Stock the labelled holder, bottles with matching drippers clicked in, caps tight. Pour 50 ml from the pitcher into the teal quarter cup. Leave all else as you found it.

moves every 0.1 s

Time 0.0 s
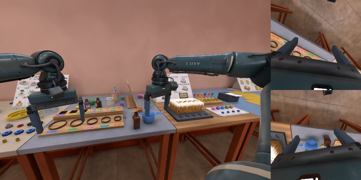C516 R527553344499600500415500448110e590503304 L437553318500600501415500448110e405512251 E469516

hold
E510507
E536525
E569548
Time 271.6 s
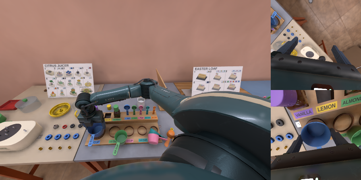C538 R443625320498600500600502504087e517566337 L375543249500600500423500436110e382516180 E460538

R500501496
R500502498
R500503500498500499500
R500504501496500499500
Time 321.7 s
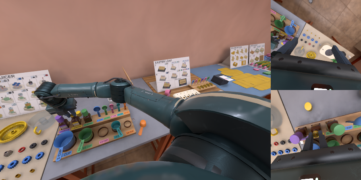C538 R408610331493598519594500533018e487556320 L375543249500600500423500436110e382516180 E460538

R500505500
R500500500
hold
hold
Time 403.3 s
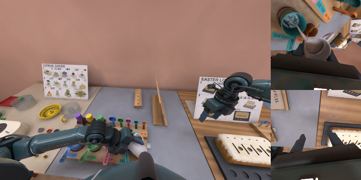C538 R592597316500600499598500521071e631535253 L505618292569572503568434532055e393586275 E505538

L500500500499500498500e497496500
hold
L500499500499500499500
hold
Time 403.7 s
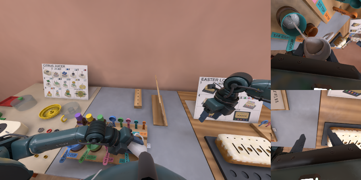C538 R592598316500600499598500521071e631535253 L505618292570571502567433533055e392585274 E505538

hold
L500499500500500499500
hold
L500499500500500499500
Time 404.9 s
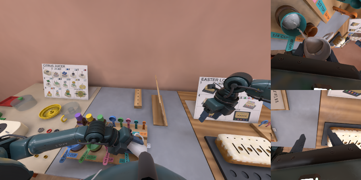C538 R592598316500600499598500521071e631535253 L505618292572570502565432533055e392585274 E505538

hold
hold
hold
L499500499500500499500
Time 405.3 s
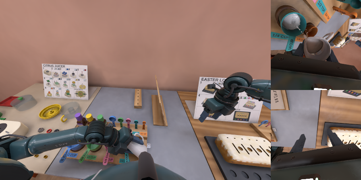C538 R592598316500600499598500521071e631535253 L505618292572570502565432533055e392585274 E505538

L499500499499500498500
hold
L500499500499500498500
hold
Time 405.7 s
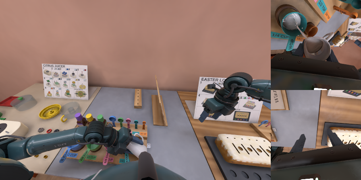C538 R592598316500600499598500521071e631535253 L504618292574568501563431534055e391584273 E505538

hold
L500500499499500499500
hold
hold
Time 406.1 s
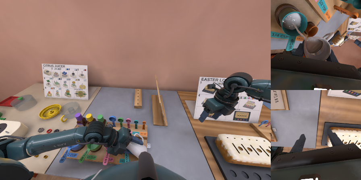C538 R592598316500600499598500521071e631535253 L505618291574567500563430535055e391584272 E505538

L500499500500500499500
hold
L499499500499500499500
L499499500499500499500
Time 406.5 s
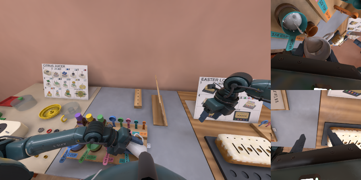C538 R592598316500600499598500521071e631535253 L504618291575566500562430536055e390584272 E505538

L500500501500500499500
L500500500500500499500
hold
L500499500500500499500
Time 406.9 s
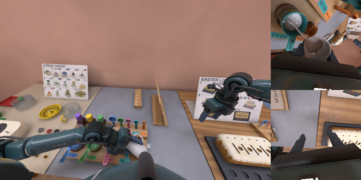C538 R592598316500600499598500521071e631535253 L504618291576565499561429535055e390584272 E505538

L500499500500500498500
hold
hold
hold
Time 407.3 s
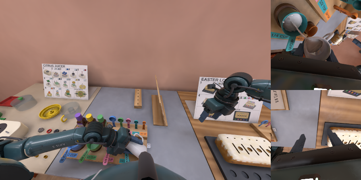C538 R592598316500600499598500521071e631535253 L504618291577564499560428536055e389584271 E505538

hold
hold
hold
hold
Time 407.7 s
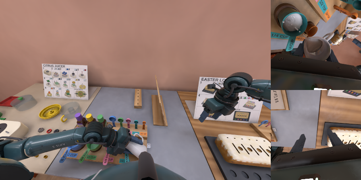C538 R592598316500600499598500521071e631535253 L504618291577564499560428536055e389584271 E505538

hold
L501499500499500499500
L501499500498500498500
hold
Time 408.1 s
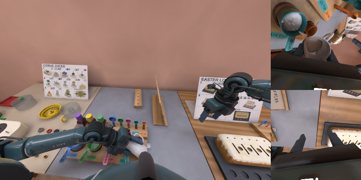C538 R592598316500600499598500521071e631535253 L505618291578563498559428537055e389584271 E505538

hold
hold
hold
hold
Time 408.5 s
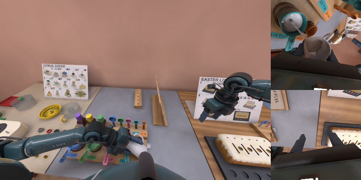C538 R592598316500600499598500521071e631535253 L505618292578563498559428537055e389584271 E505538

hold
hold
hold
L500499500500500499500
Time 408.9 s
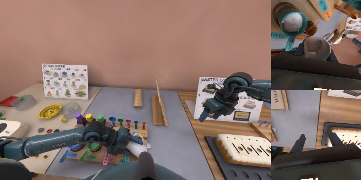C538 R592598316500600499598500521071e631535253 L505618291578563498559428537055e389584271 E505538

L499499501499500497500
L499500501
L500500500499500498500
hold
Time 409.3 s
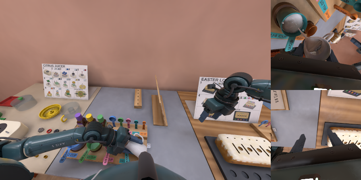C538 R592598316500600499598500521071e631535253 L505618292580560497557427538055e389583271 E505538

L500500499500501499500
L499500500500501499500
L500499500499500498500
L500499500
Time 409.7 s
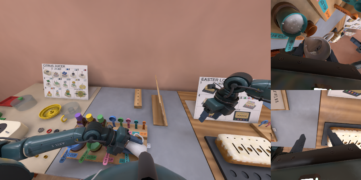C538 R592598316500600499598500521071e631535253 L505618292581559496555426538055e388583270 E505538

hold
L500499500500500499500
L500499500
hold
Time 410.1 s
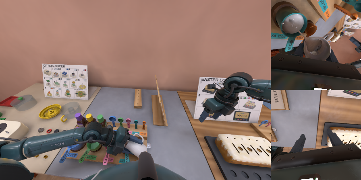C538 R592598316500600499598500521071e631535253 L505618292581558497555425538055e388583270 E505538

hold
hold
hold
hold
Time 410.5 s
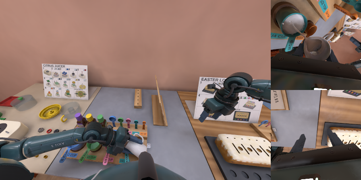C538 R592598316500600499598500521071e631535253 L505618292581558497555425538055e388583270 E505538

L500500500501500502500
L499500500502500505500
L498499500503500507500
L498499501505500509500
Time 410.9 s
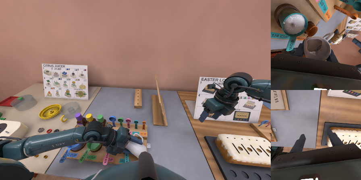C538 R592598316500600499598500521071e631535253 L504618292576565499561429536055e389583271 E505538

L498500502506500511500
L497500502506500513500
L497500501506500514500
L497498501507500514500e517502518
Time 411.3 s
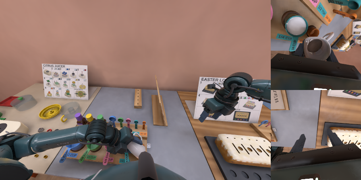C538 R592598316500600499598500521071e631535253 L503618292562578506574439529055e394585276 E505538

L498498502507500514500
L497498502506500513500
L497498501506500512500
L498498501505500511500
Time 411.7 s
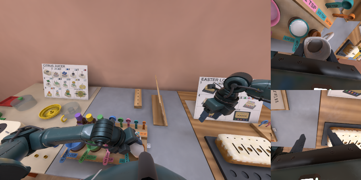C538 R592597316500600499598500521071e631535253 L502618293546587514584452524055e401586283 E505538

L498498501504500509500
hold
hold
L500499500500500500500
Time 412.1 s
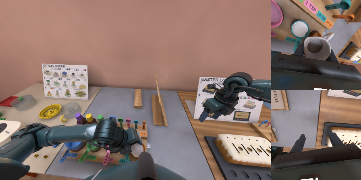C538 R592597316500600499598500521071e631535253 L501617293541590516587456523055e405586287 E505538

hold
hold
hold
hold
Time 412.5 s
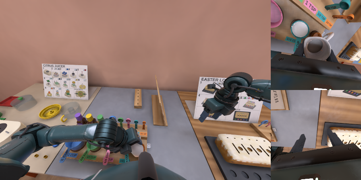C538 R592597316500600499598500521071e631535253 L501617293541590516587456523055e405586287 E505538

L502500499498500496500
L503501498496500492500
L504501497495500489500
L505501497494501487500
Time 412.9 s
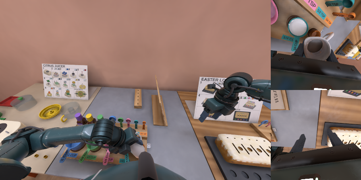C538 R592597316500600499598500521071e631535253 L503618292552585511581448526055e401587283 E505538

L505501497494500486500
L504501498493500486500
L503500498493500487500e484494487
L502499499494500487500
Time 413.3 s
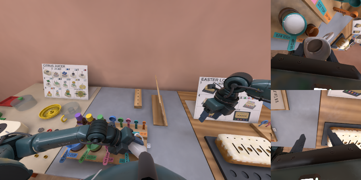C538 R592597316500600499598500521071e631535253 L504618292567574502570435531055e394586276 E505538

L501499499495500488500
L500499499495500489500
L500499500496500491500
L500499500496500492500
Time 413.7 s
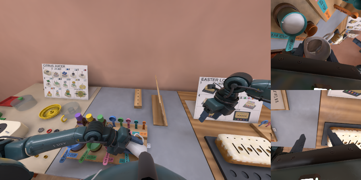C538 R592598316500600499598500521071e631535253 L505618291578563498559428536055e390584272 E505538

L500499500497500493500
L500500500497500495500
L500500500498500497500
hold
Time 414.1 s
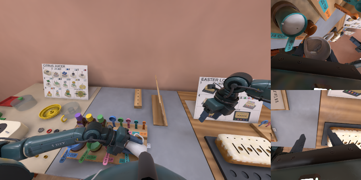C538 R592598316500600499598500521071e631535253 L505618292582557495554425539055e388583270 E505538

hold
hold
L499499500502500504500
L498500501504500507500
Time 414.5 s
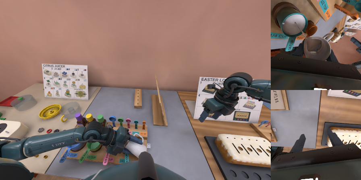C538 R592598316500600499598500521071e631535253 L504618292579561497557427537055e388583270 E505538

L498500501505500510500
L498500501506500512500
L498499501507500514500
L497499501507500514500
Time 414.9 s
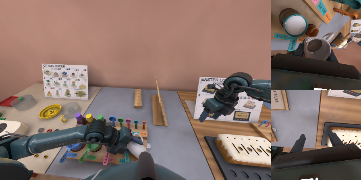C538 R592598316500600499598500521071e631535253 L503618292567574503570436531055e392585274 E505538

L497499502507500514500e517502518
L497499502507500515500
L498498501506500514500
L498497501506500513500
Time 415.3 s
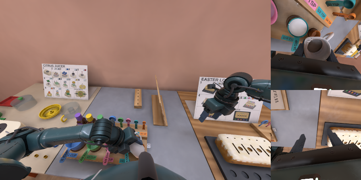C538 R592597316500600499598500521071e631535253 L502618293550586511582449526055e400586282 E505538

L497497501506500511500
L497498501504500509500
L498499501502500505500
hold
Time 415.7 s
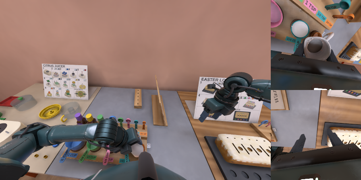C538 R592597316500600499598500521071e631535253 L501617293540590516587457523055e406586287 E505538

L500499500
hold
hold
L500495502
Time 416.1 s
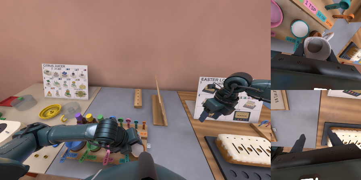C538 R592597316500600499598500521071e631535253 L501617293540590516587457523055e406586287 E505538

L500490505500501501500
L500483509501501502500
L499477514501501502500
L499471520502502503500e507480519
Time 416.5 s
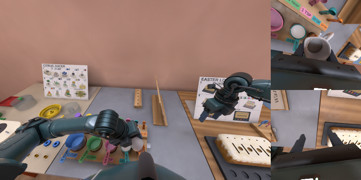C538 R592597316500600499598500521071e631535253 L501609298538591516589459521055e408583291 E505538

L499468527502503505500
L498469533503503506500
L498472537504504507500
L497477541505504508500
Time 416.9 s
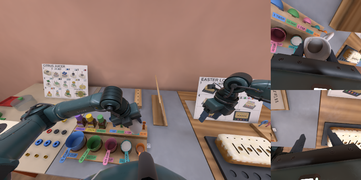C538 R592598316500600499598500521071e631535253 L500597312530594519593467514055e412573300 E505538

L497481545505504508500
L497488547505505509500
L497495548506505509500
L497505547506505508500
